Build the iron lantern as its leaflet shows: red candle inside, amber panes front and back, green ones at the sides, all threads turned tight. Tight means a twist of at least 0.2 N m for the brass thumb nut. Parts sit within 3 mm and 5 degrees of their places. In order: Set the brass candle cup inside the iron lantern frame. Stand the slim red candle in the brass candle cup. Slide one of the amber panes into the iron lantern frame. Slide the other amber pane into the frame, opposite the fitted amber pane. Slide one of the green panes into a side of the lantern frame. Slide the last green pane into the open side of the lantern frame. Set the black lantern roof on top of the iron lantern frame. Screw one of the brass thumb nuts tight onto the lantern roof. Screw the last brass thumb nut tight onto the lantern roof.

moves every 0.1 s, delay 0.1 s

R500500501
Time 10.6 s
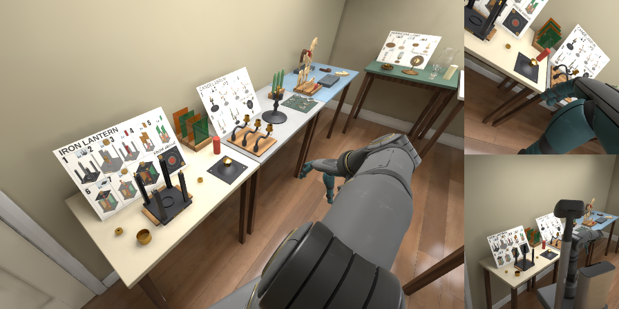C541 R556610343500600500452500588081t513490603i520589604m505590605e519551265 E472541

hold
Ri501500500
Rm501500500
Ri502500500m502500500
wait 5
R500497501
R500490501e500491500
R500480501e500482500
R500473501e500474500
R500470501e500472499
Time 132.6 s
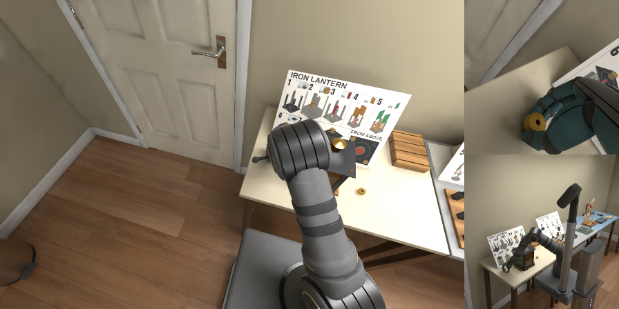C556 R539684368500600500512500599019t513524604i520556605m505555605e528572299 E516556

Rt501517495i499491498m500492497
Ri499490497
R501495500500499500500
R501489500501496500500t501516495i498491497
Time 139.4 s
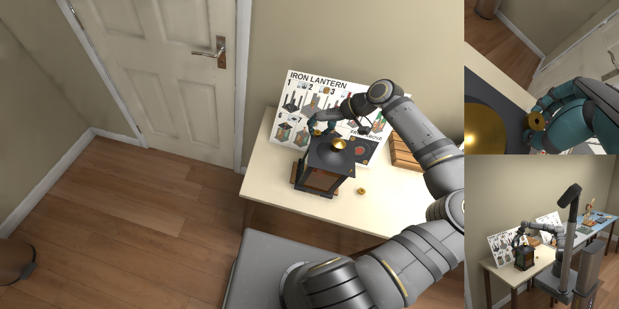C556 R572638365501600500415501552019t513525604i520556605m506555605e604592276 E516556

R499500500501570501500
R499502500501570501500i499494498m500498499
R499502500501570500500t503513497
R500500501501570500500i499496499e402438518
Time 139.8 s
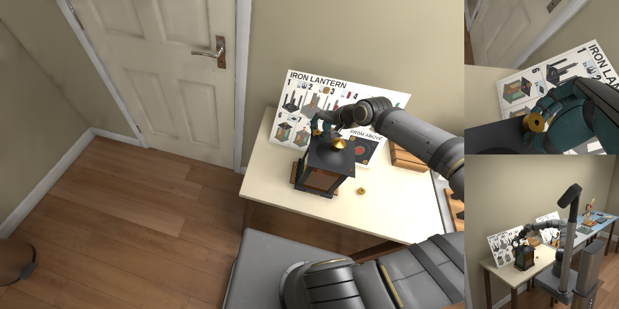C556 R572638365501600499467501595018t511523604i520555605m506553605e594568267 E516556

R501497501502570500500t506514496i499495499m500497499
R501495502503570499500t507516496i499493499m499495499
R501495503503571498500i499493498
R501496504502571498500t506515496i499492498e486514538
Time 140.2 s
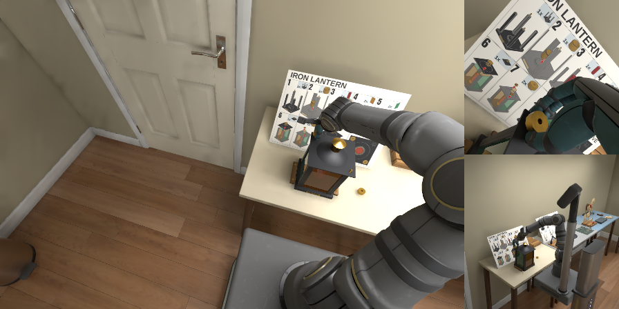C556 R572639364499600498551503586018t510524604i520555605m506555605e567553273 E516556

R501497503501571498500t506514496i499493498e493523544
R501497503501570498500t506512497i499495499m500498499
R501497503500570498500t507511497i499497499m501499499
R501498502500570498500t506510498i500498499m501500500
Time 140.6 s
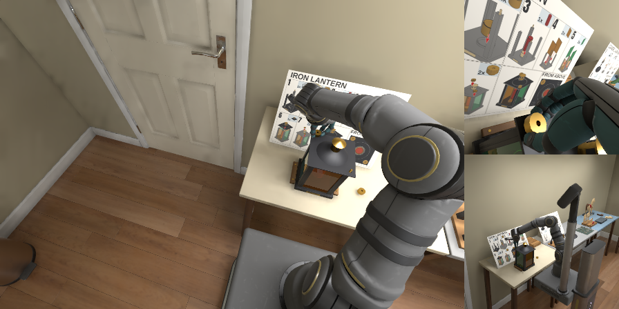C556 R572639364499600500597501524019t510522604i519554605m505554605e564558286 E516556

R501499501499570499500t505509498i500499499e493546547
R500499500499570499500t504510498m500497499
R500500500498561500500t502505499i500499500m500498499
R500500499498546500500t498499500i500500501m500499499
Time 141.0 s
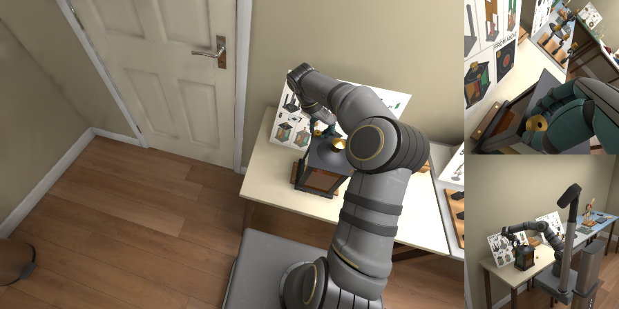C556 R573638365500600501586501449019t514524604i519554605m506557606e561572301 E516556

R500500499499528500500t498497500i500501500m500499499
R499499499500514500500t498496500i500502500m500500499
R499499499t499496500i500502500m500501500
Rt500496500i499503500m500502500
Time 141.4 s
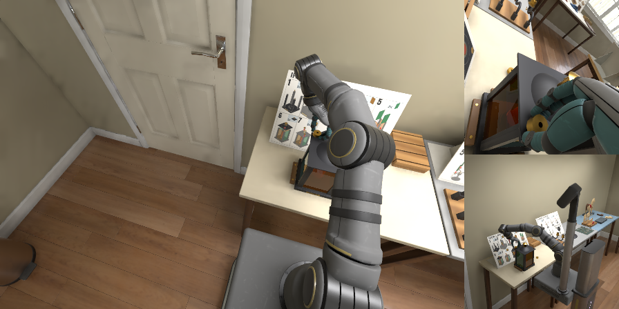C556 R573639364500600500557500418023t513522604i520555605m506558605e560581307 E516556

Rt500495500i500506500m499505500
Rt500497500i500506500m499504500
Ri501504500m500502500
R501500499500497500500
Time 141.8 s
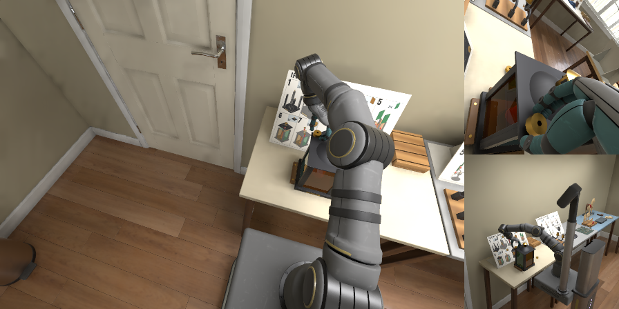C556 R572638364500600500556500417032t512517604i520561605m505562606e560582307 E516556

R500499498500489500500
R500499498500476500500t501500500
R500499499500458500500
R501499499500443500500
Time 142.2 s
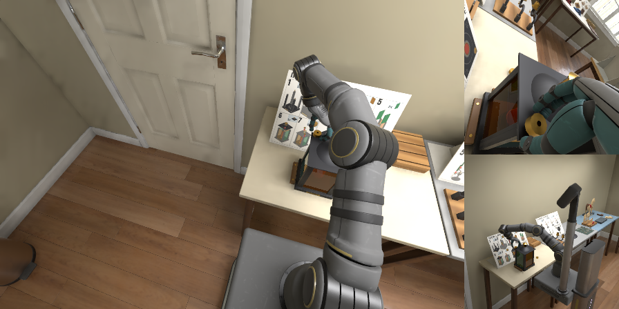C556 R572639364500600500561500421034t512517604i520562605m506562606e560579305 E516556

R501499499500434500500
R500499499500431500500
R500499499499430500500
R500500499499430500500
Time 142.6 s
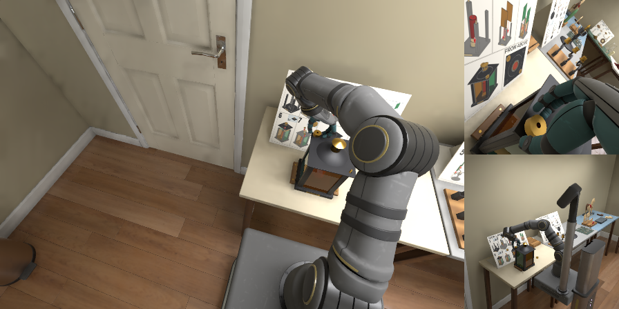C556 R572638364500600500598500481034t513517604i520562605m506562606e560564294 E516556

R499500498500429500500
R499500498500429500500
R499500498500429500500
R499501499500431500500e521492468
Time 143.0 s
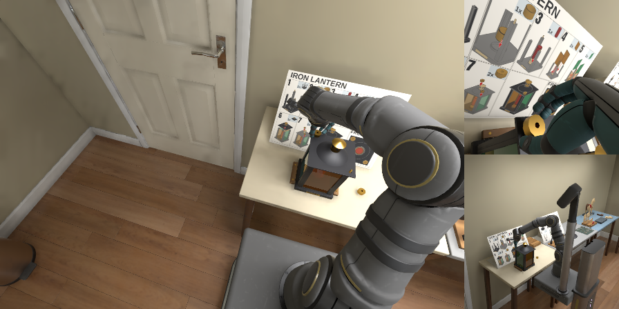C556 R572638364500600500582500557034t513517604i520562605m506562606e561553279 E516556

R500501500500433501500
R501501501501434501500
R502498502502433501500
R503494503503432502500
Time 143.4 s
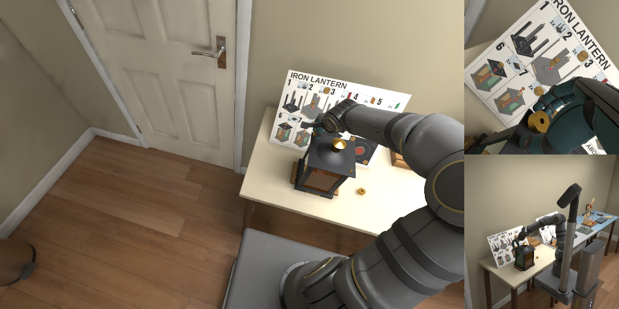C556 R571640363501600497520503598034t513517604i520562605m506562606e572553270 E516556

R504493503502431503500t499500500
R504494502502430503500
R503497501501429502500
R502500500501429502500e511565544
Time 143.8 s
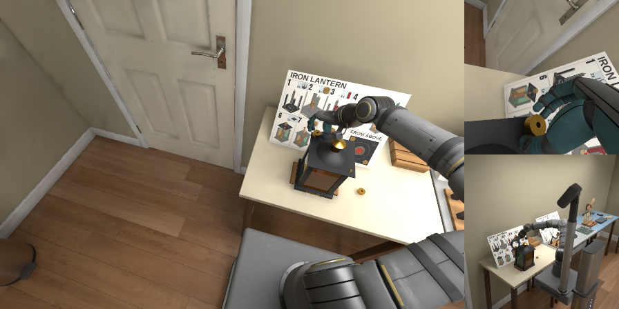C556 R572638364502600499446502584034t513517604i520562605m506562606e600577268 E516556

R501501500500429502500
R500502500500429501500t500504500i500497500m500495500
R499501499499429501500t500505500i500495500m500494500
R499500499500442500500m500494500
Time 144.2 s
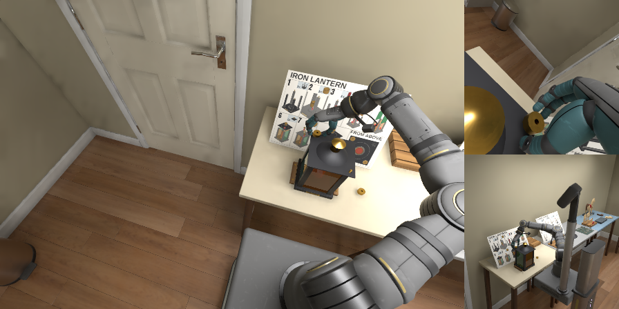C556 R572638364500600500405500530033t513517604i520562605m506562606e601595284 E516556

R499499499500482500500t500504500i500495500m500495500e488507517
R500499499500524500500t500504500i500496500m500499499
R501499499500554500500t500504499i499499500m500497499
R501499499500567500500t502513496i499495498m499493497
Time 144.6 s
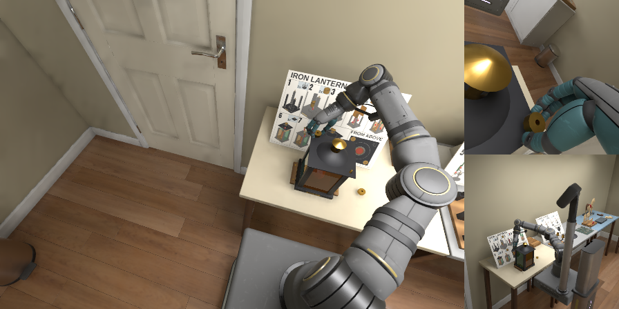C556 R572639364500600500401500486022t512522605i520556605m506556606e595598292 E516556

R500499500500571500500t503521492i498490496m499487495
R499499500500572501500i498489497
R499499500501572501500t502520493i498488497e491439454
R499499500501571501500i499489497
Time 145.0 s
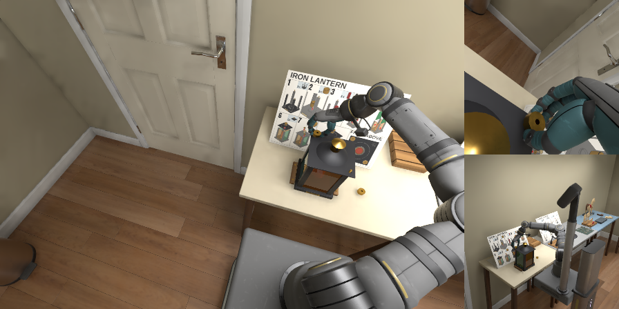C556 R572639364501600500419501558018t514524604i520556605m505554605e604588274 E516556

R499500499501571501500t501519493i499491497m500491496
R499502499501570501500t501517495i499493498m500493498
R500501499501570501500t501514496i499495499m500494498
R500499500501569500500t503512497i499496499e406457519
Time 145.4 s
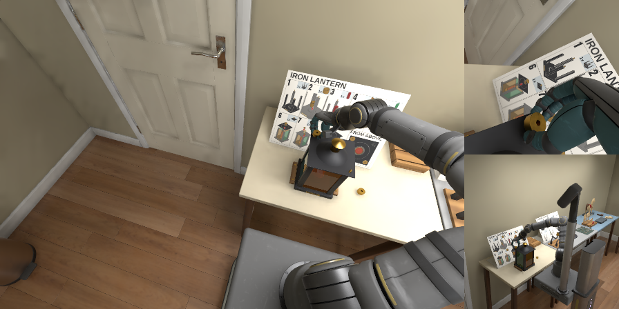C556 R572639364501600498485502599018t511524604i520554605m505554605e588562268 E516556

R501496501502570500500t504510497m500493498
R502495501503571499500t504509498
R502495502503572498500m499492497
R501496502502572498500t502510497
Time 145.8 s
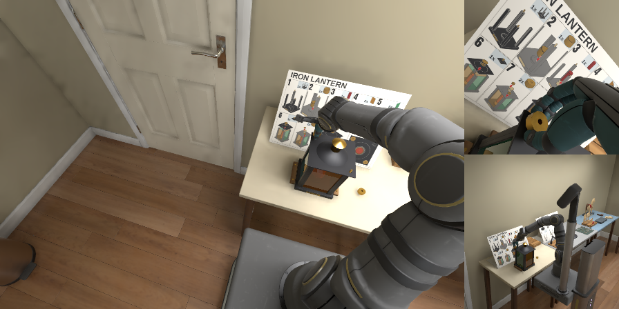C556 R572639363499600498558502581019t512524604i520556605m506555606e563551274 E516556

R501497501500572498500e495526547
R500498501500572498500i499496499m500495498
R500498500499572499500
R500498500499572499500
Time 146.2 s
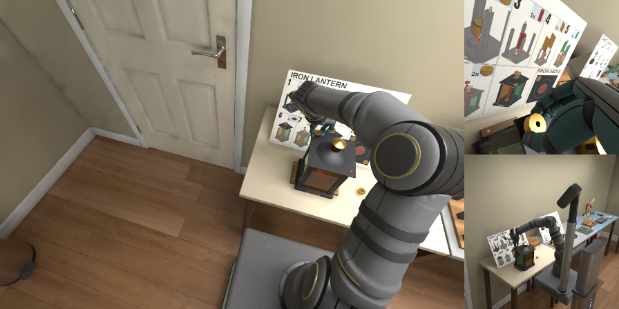C556 R572639364499600501599501515019t512522604i520554605m505553605e560558287 E516556

R500499500499572500500
R500499500498568500500t503509498i500498500m500497499e498553541
R499499499498553500500t501502500i500499500m500499500
R499499499498536500500t500499500i500501500m500500499
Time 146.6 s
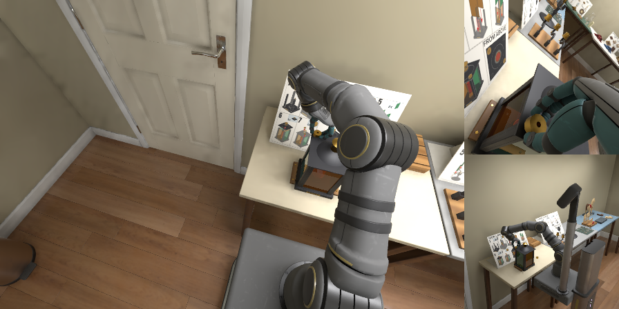C556 R573639364500600501579501439019t511523604i520554605m505555606e558572302 E516556

R500499499499519500500t500498500m500500499
R499500499499509500500t501498500i500502500m500501499
Rt501497500i500502500m500501500
Rt501495500i500505500m500506500
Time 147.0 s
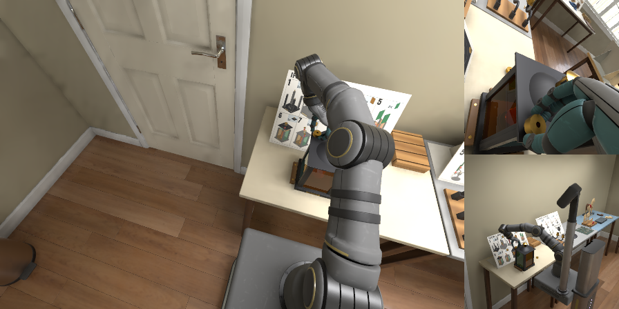C556 R572638364501600500557500418023t511520604i520556605m505557605e558580307 E516556

Rt501496500
Rt501498500i500504500
hold
R501500500500498501500
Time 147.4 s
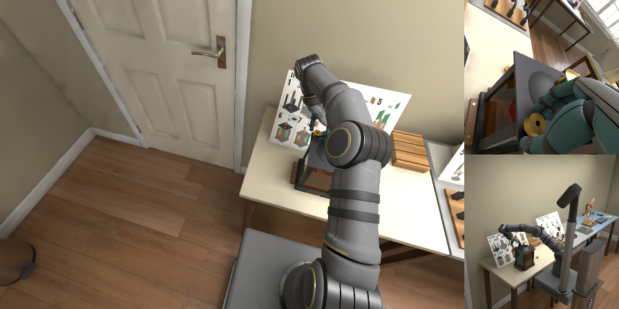C556 R572638364500600500556499417033t512516604i520561605m505562605e558581307 E516556

R501500500500491501500
R501499500500481501500m501500500
R501499499500463501500
R501499499500447500500
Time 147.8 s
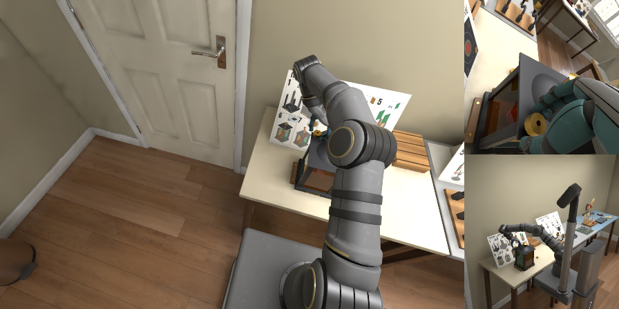C556 R572639364500600500566500425033t512516604i520562605m505562605e558579306 E516556

R501499499500436500500e505453462
R500499499500431500500
R500499499500430500500
R499500499500430500500
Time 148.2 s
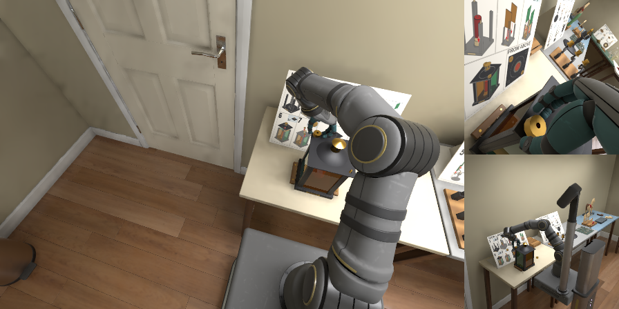C556 R572639364500600500599500485033t512516604i520562605m506562605e559565295 E516556

R499500499500430500500
R500500499500430500500
R499500499500429500500e509482459
R499501498500430501500
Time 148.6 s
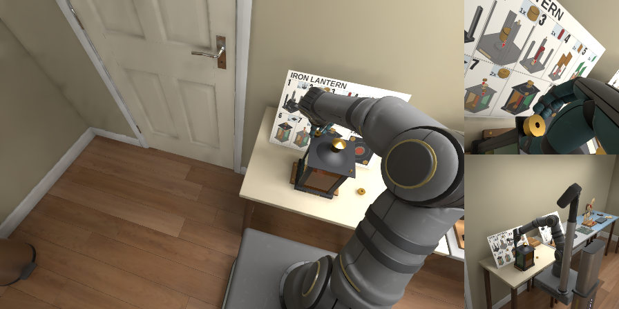C556 R572639364500600499580500560033t512516604i520562605m506562605e560554280 E516556

R500501499500432501500
R501501500500434501500e560516478
R502499502501434501500
R502496503502432502500
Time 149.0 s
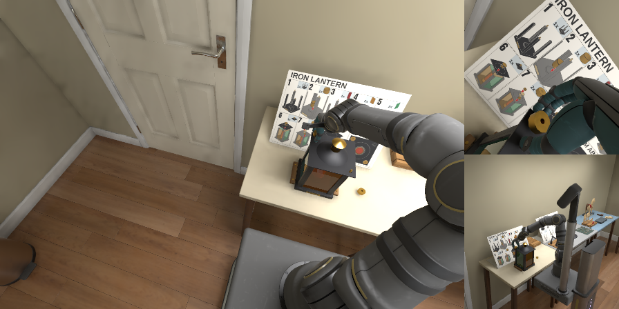C556 R572640363501600497525503597033t512516604i520562605m506562605e569552271 E516556

R504494503503431502500
R504494502503430503500
R504496501502430503500
R502499500500429502500
